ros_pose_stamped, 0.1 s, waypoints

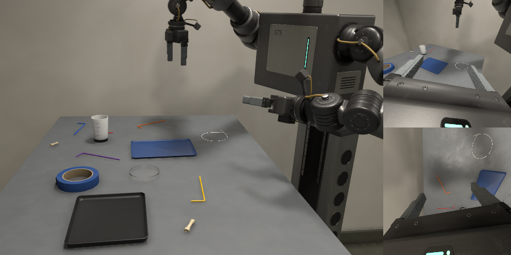R 366 -386 1125, -1 -1 -100, 1 100 -1, 110. L 369 145 1076, 16 -98 -9, -97 -14 -21, 110. Base. Camera 1032 895 1317, -48 -82 -31, -87 49 3
right_pose: {position: {x: 0.3664, y: -0.3857, z: 1.1253}, orientation: {x: -0.004, y: -1.000, z: 0.006, w: 0.005}}
right_gripper: {position: 0.1100}
left_pose: {position: {x: 0.3690, y: 0.1445, z: 1.0759}, orientation: {x: 0.507, y: -0.535, z: 0.557, w: 0.382}}
left_gripper: {position: 0.1100}
base: {forward: 0.0000, left: 0.0000, turn_left: 0.000}

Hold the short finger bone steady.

right_pose: {position: {x: 0.3653, y: -0.3859, z: 1.1263}, orientation: {x: -0.004, y: -1.000, z: 0.006, w: 0.004}}
left_pose: {position: {x: 0.3673, y: 0.1442, z: 1.0764}, orientation: {x: 0.507, y: -0.535, z: 0.558, w: 0.381}}
base: {forward: 0.0482, left: 0.0009, turn_left: 0.043}
